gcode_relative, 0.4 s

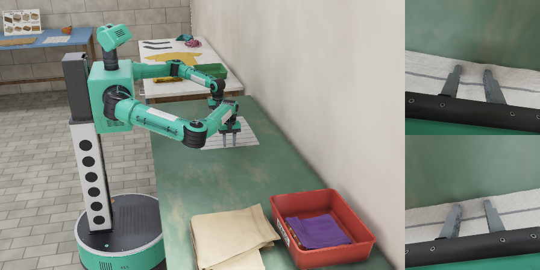R 616 -172 14, 0 0 -100, -100 1 0, 38. L 621 165 14, 0 1 -100, 100 -2 0, 37. Base. Camera 222 -1931 968, 13 89 -45, 99 -16 -3

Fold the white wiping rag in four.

T1 G91 G1 X0.0 Y0.0 Z0.0 A0.0 B0.0 C0.0 S31.1
T2 G91 G1 X0.2 Y-0.2 Z-0.1 A0.0 B0.0 C0.0 S32.2
